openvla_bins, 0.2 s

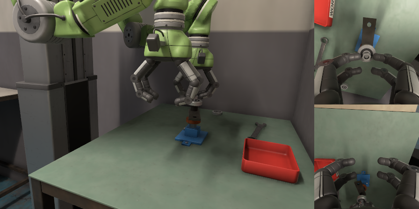R 19 -3 461, -3 97 24, -94 -11 33, 47, tips 18 -31 131, 18 31 130, -18 32 131, -18 -32 131. L 113 -20 658, -3 97 25, -100 -5 6, 23, tips 19 20 131, 18 -20 131, -18 -18 130, -18 18 130. Base. Camera 260, 3 -97 -25

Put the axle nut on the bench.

128 128 128 128 128 128 94 128 128 128 128 128 128 128 128 128 128 128 128 134 129 126 125 209 149 45 128 127 128 128 128 128 128 128 128 128 128 128 128 128 128
